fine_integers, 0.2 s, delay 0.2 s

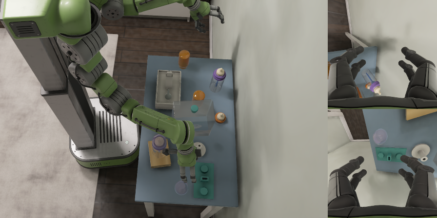R 443 -518 177, 16 -28 -95, 23 94 -24, 83, tips 18 -49 146, 18 49 147, -18 49 146, -18 -49 146. L 653 167 206, 63 -9 -77, 77 -4 63, 85, tips 19 51 146, 18 -50 147, -18 -50 147, -18 50 147. Base. Camera 286 -808 1407, 6 41 -91, 99 -12 1
44269,-51781,17727,3094,29066,-3869,8269,1806,-4949,14643,1842,4920,14677,-1842,4919,14636,-1842,-4911,14650,65293,16671,20641,18680,17358,5718,8497,1890,5074,14636,1842,-5023,14658,-1842,-5019,14666,-1842,5028,14667,0,0,0

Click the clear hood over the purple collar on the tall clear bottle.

41439,-55480,9384,2854,31045,-668,8271,1814,-4939,14602,1842,4983,14607,-1842,4926,14629,-1842,-4892,14703,65337,16593,20629,18678,17363,5718,8526,1885,5041,14633,1842,-5093,14648,-1842,-5035,14653,-1842,5027,14660,-1,-1,0
